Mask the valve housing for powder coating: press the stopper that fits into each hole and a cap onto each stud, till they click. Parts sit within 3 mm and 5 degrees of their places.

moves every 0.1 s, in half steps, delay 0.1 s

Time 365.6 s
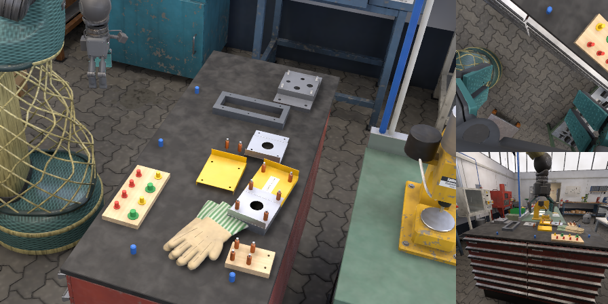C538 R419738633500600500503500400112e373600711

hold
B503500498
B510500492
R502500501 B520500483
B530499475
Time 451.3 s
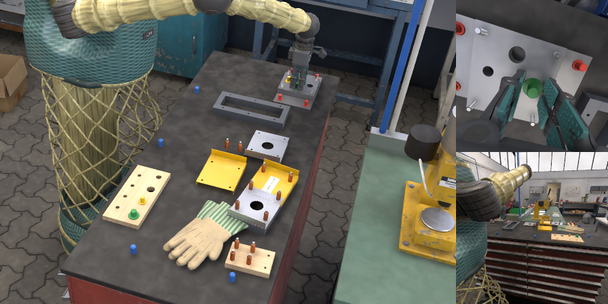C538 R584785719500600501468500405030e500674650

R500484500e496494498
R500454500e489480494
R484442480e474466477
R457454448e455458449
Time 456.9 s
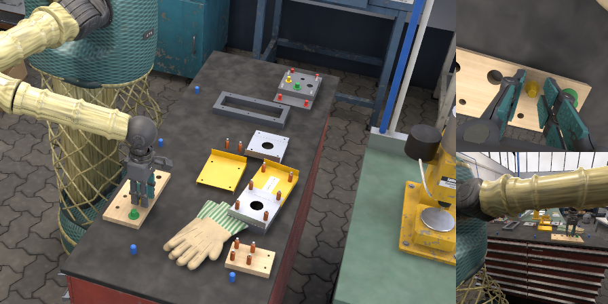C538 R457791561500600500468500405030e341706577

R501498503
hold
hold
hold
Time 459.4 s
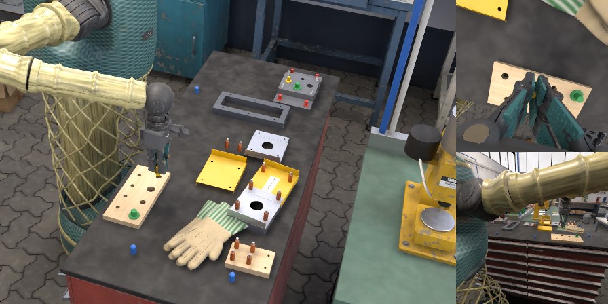C538 R471772579500600500469500405005e357686576

R568498589e584444499
R566500585e589448502
R566502585e592452506
R567500588501502498500e599456510
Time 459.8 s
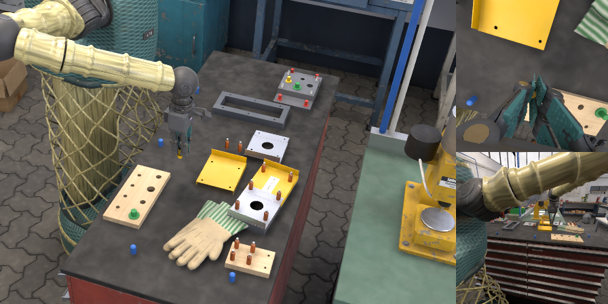C538 R484771596499600500469499405005e371677576

R570498589e599456514
R569498591e602458518
R568500589e602464520
R569500587e602470525
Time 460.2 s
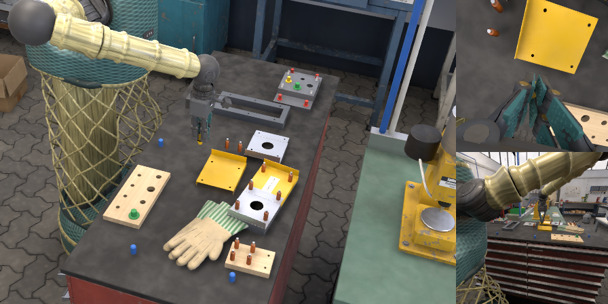C538 R500772617499600500468499405005e399664581

R569500587e602474529
R568500589e600476533
R568498589e600478537
R568500589e598484541
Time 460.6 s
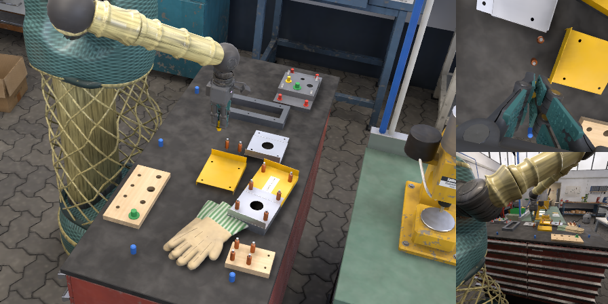C538 R513772634499600500468500405005e416660586

R568500589e596488544
R569500587e595490548
R569498587499500497500e593492552
R568500589e590496552
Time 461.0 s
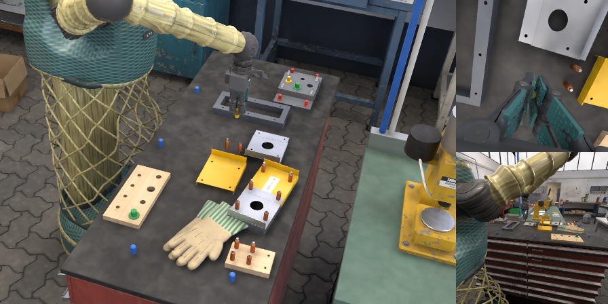C538 R529772655499600500468500405005e443656599

R568500589e586498555
R569500587e584502559
R569500587e581504561
R569500587e577506564
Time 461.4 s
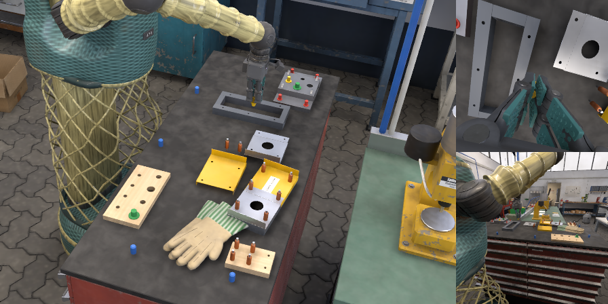C538 R544772674500600500468499405005e462656612

R567500588e574508565
R567498588e572512565
R567498588e568514568
R568500586e566516571
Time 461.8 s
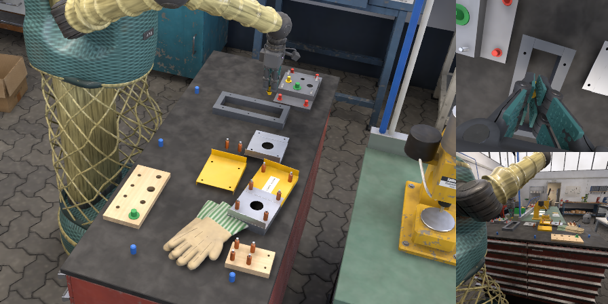C538 R557771691499600500468500405005e474658623

R569500587e563518572
R568500589e561522573
R568500586e557524576
R567504588e556530577
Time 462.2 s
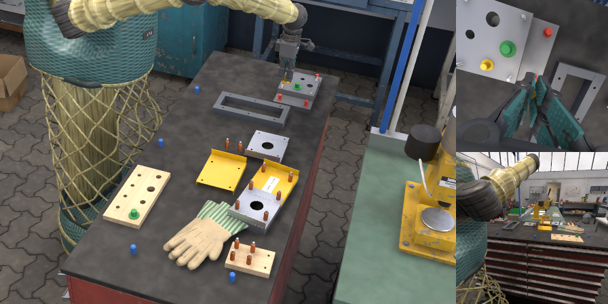C538 R573771713499600500468500405005e492663644

R568508586e553534578
R562516579e548536575
R552526568e541538567
R536530547e531534548
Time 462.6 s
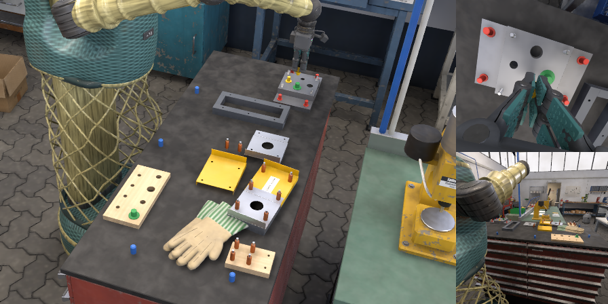C538 R587774731499600500468500405005e503672660

R519530524
R508522506
hold
hold
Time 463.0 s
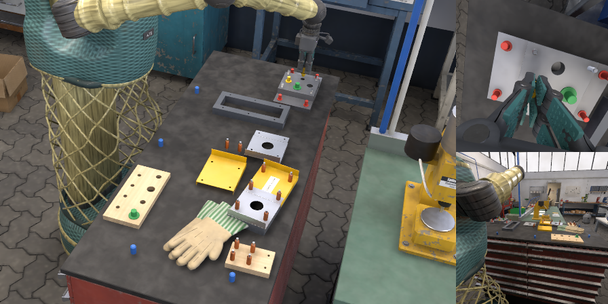C538 R591780736500600500468500405005e505675664

hold
hold
R500500500
hold
hold
R498500499
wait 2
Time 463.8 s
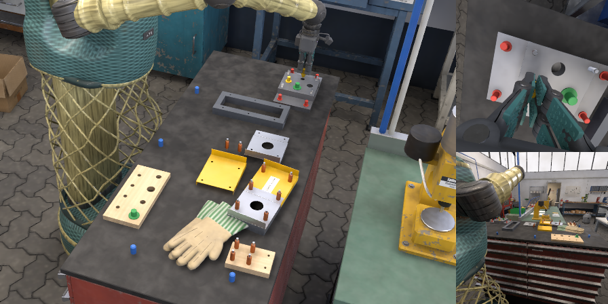C538 R590780735500600500468500405005e505675664

R500500500
R500502500
R500506500
R500512500
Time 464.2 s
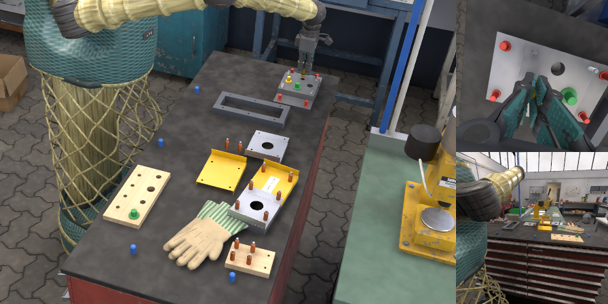C538 R590780735500600500468500405005e505675664

R500518500
R498520499
R498524499
R500526500e505516498
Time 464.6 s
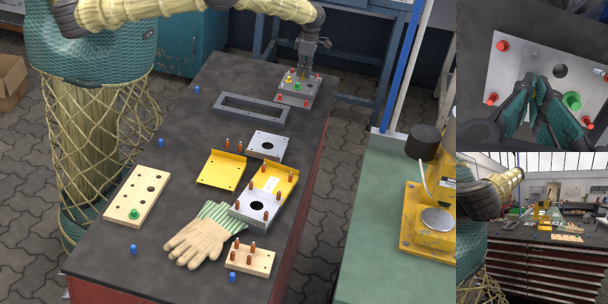C538 R590785735500600500468500405005e506677664

R500528500e506520497
R500530500
R500534500
R500530500
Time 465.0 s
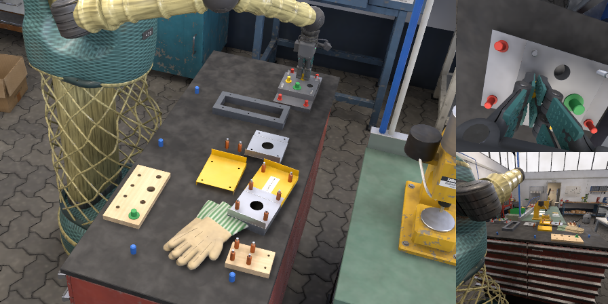C538 R590786735500600501468501405004e507679664

R500514500
R500496500
R500492500
hold
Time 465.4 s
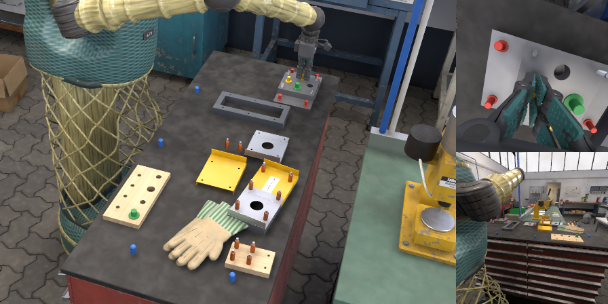C538 R590786735500600501468500405004e506678664

hold
R500492500500500500524
hold
hold
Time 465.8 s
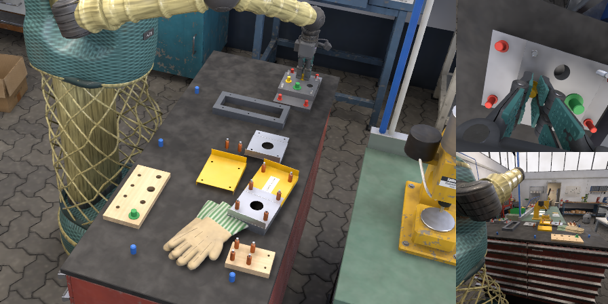C538 R591785735500600501468501405030e506677664

hold
R497488496
R491462491e487478486
R474452468e474466464
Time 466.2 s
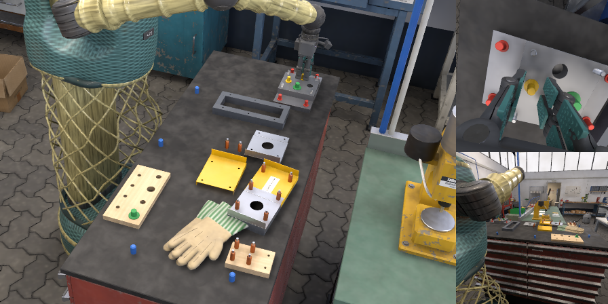C538 R590781735500600500468500405030e505675663

R451466435e461460434
R437484414e451460417
R432492407e446464415
R432498407e445472416
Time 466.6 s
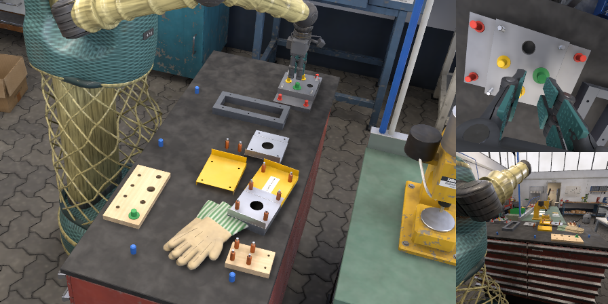C538 R580776721501600500468501405030e498668651

R431500409e441474419
R431500409e439478422
R432500407e437482423
R433500408e436486425
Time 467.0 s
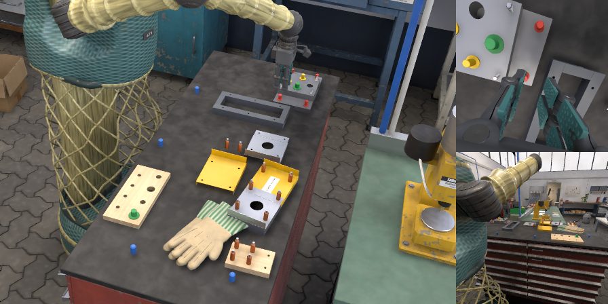C538 R563776698501600501468501405030e481661629

R433500408e432486428
R431502409e428488430
R431502409e425490433
R432500410e420494433
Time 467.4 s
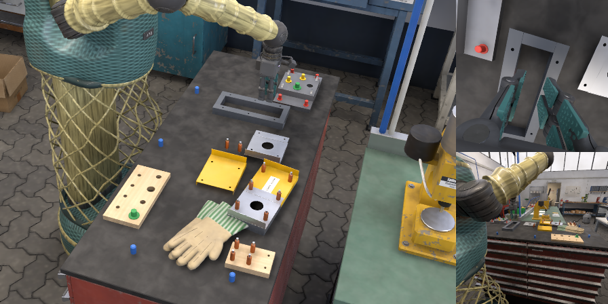C538 R548776678501600501468501405030e465658614

R432500410e420496437
R432500410e417498440
R432498410e413500442
R432500410e411504446
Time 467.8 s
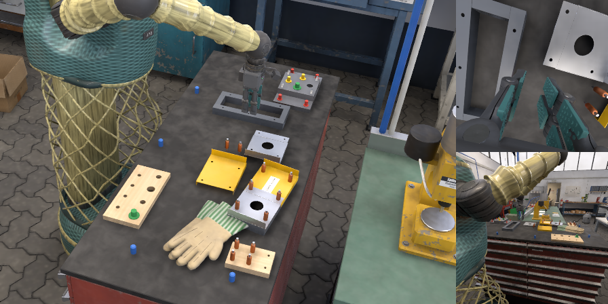C538 R534776658501600501468501405030e446658600

R433500408e409508449
R433500408e406512450
R432500410e405514454
R432500410e402516459
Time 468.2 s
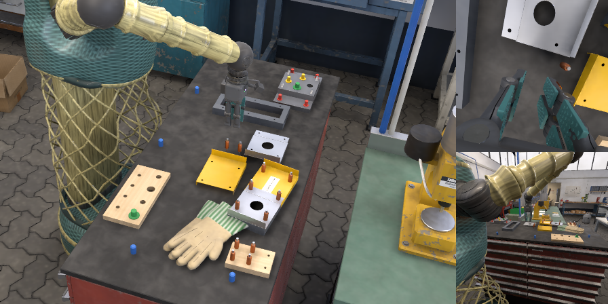C538 R519776638501600501468501405030e425660589

R432500410499500502500e402520464
R432500410e400522467
R432500410e400526472
R434500411e400530474
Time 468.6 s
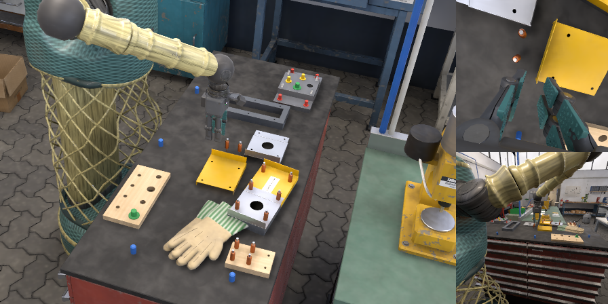C538 R505776618501600501468501405030e402666581

R432500410e399534478
R433498408499500502500e400536483
R433500408e403540487
R435500409e405542490
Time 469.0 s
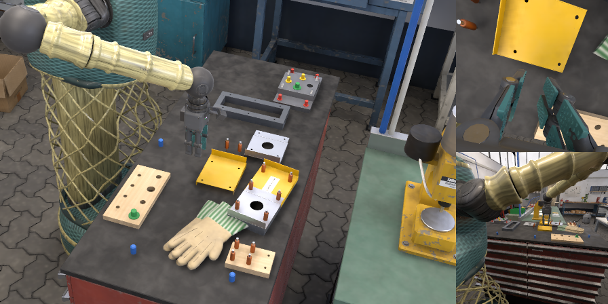C538 R492776601501600501468501405030e385672577

R435500409e408546494
R432498410e411550498
R432498410e411552500
R433500408e419556502
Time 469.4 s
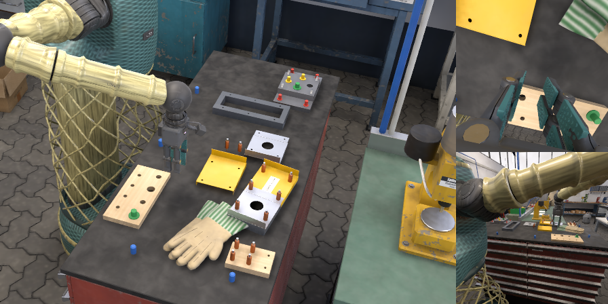C538 R476776579501600501468501405030e359686576

R433500408e425558505
R433500408499500502500e433560507
R433504408e439564508
R440512413e451562508
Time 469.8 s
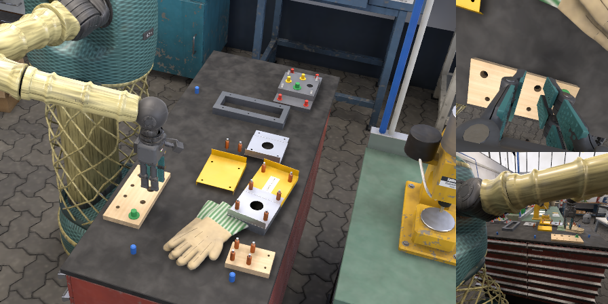C538 R463777561501600501468501405030e347696577

R448520427
R463524446
R477524470
R491516486
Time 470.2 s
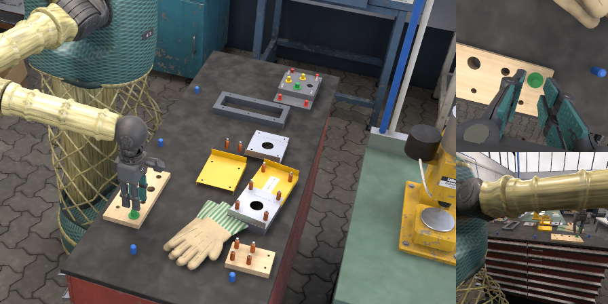C538 R452783546501600501468501405030e337709578

R500506500
hold
R503496506
hold
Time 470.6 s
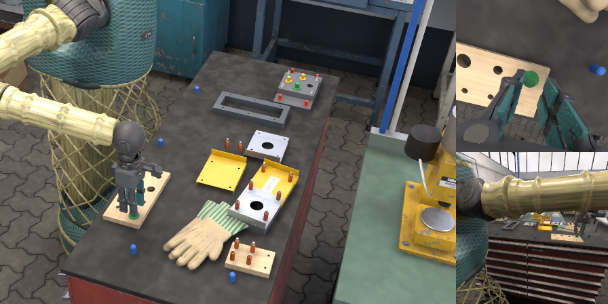C538 R452784546500600500468501405030e338708578

hold
hold
R503498506
hold
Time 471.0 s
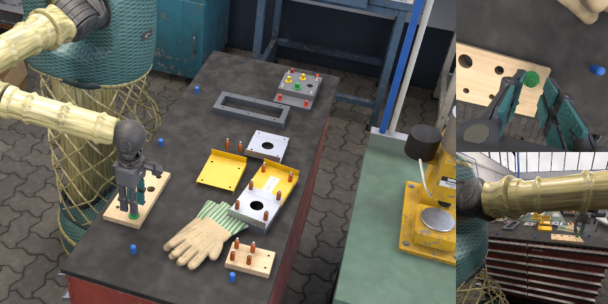C538 R452783546500600500468500405030e338708578

hold
R500502500
hold
hold
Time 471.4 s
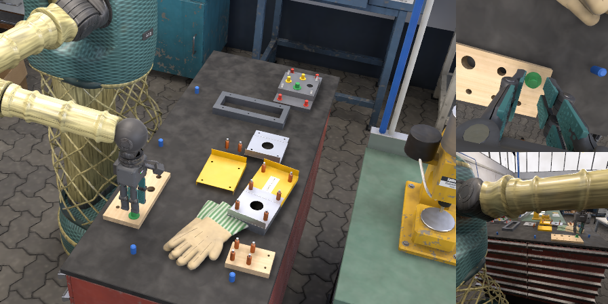C538 R453783547500600500468500405030e338708578

R501518498
R502536501
R502540501
R501530503
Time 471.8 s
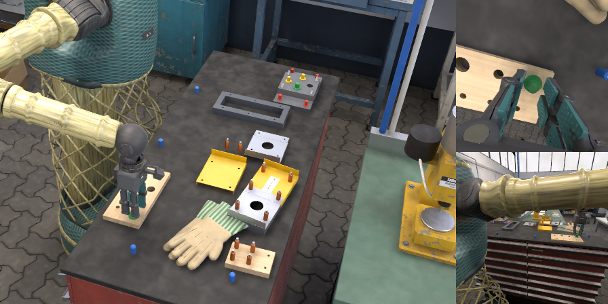C538 R453788547500600500468500405030e339708578

R500514504
R503502504
hold
hold
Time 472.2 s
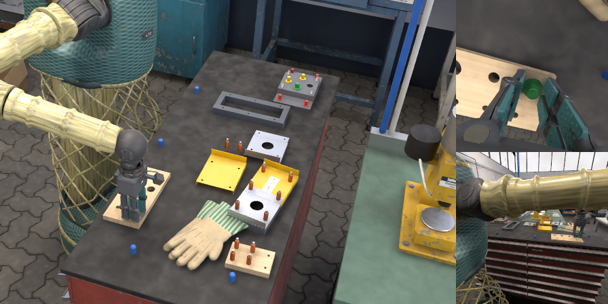C538 R453792547500600500468500405030e340707578

R500498504500500500470
hold
hold
hold
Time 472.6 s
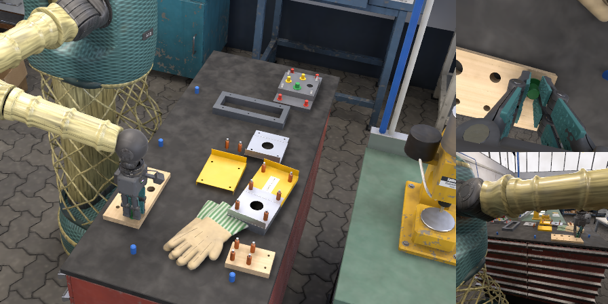C538 R453791547500600500468500405012e339707578

R500496500
R500470500
R504442505
R519426524
